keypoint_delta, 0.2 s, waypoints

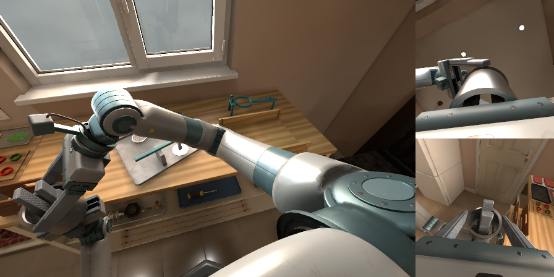R -341 354 147, -68 61 -39, -50 0 87, 97. L -339 313 149, 0 -100 0, -87 0 -49, 22. Base. Camera 676, 0 73 68, 100 0 0

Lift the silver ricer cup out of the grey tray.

R500500501511500481490500518 L500500500500500500500500500 B500500500
